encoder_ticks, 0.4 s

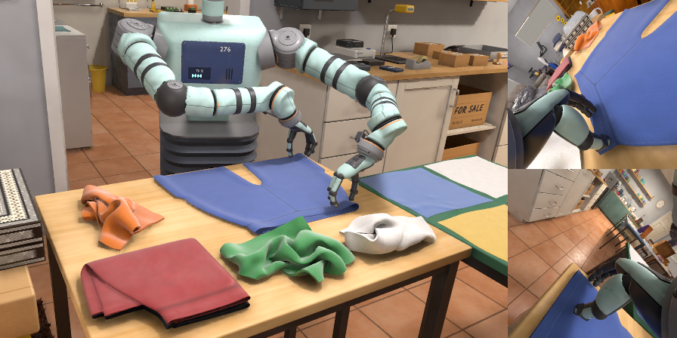R joints 84 -2 -76 87 89 -64 13, 273 251 826, 0 0 -100, -29 96 0, 44, tips 13 11 104, 18 68 105, 4 68 105. L joints 60 58 -44 72 122 -75 -31, 596 270 828, -1 0 -100, -40 92 0, 44, tips 13 -11 105, 18 -68 105, 4 -68 105. Torso joints 193. Base. Camera 1582 -161 1311, -91 19 -37, 18 98 6
3003,2030,1188,3033,3057,1317,2191,44,13,11,104,18,68,105,4,68,105,2727,2709,1543,2871,3440,1194,1693,44,13,-11,105,18,-68,105,4,-68,105,193,0,0,2048

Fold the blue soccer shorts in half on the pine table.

3018,2034,1160,3026,3058,1356,2182,45,13,11,104,18,68,105,4,68,105,2722,2698,1542,2861,3431,1202,1683,44,13,-11,105,18,-68,105,4,-68,105,192,0,0,2048
